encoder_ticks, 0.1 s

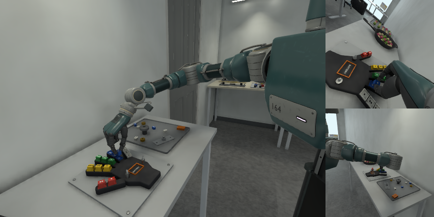R joints 73 59 -86 95 93 -40 -20, 575 -173 69, 5 6 -100, 64 76 8, 3, tips 15 33 124, 16 58 125, 7 45 62, -10 42 56, -22 42 51. Torso joints 722. Base. Camera 385 355 407, 2 -95 -31, -100 -1 -3
2876,2716,1067,3133,3104,1592,1825,3,15,33,124,16,58,125,7,45,62,-10,42,56,-22,42,51,722,0,0,2048

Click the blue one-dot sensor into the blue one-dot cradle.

2861,2711,1060,3131,3078,1613,1851,0,16,43,121,18,48,123,7,45,62,-11,41,57,-21,41,51,722,0,0,2048
